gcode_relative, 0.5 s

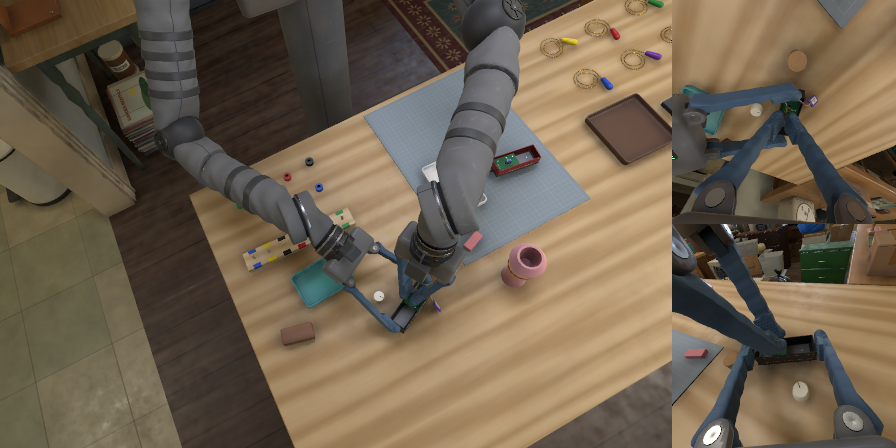R 692 -70 39, 76 51 -41, 56 -83 0, 93. L 686 -59 61, 15 -22 -97, 83 55 0, 4. Camera 857 -193 858, -40 6 -91, 36 93 -9

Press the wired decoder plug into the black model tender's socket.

T1 G91 G1 X0.0 Y0.9 Z3.9 A0.2 B-0.7 C-0.1 S84.4
T2 G91 G1 X2.8 Y1.1 Z-0.9 A0.0 B0.0 C-1.4 S0.2
